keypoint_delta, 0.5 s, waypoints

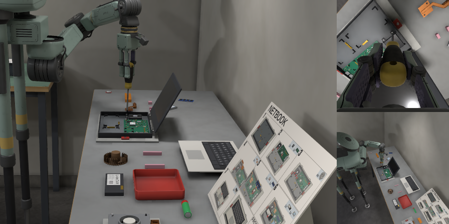R -137 401 1932, 0 100 0, 56 0 83, 31. Base. Camera 592, 1 28 96, 100 -4 0

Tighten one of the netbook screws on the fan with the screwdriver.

R499500501545499505454499496 B500500500
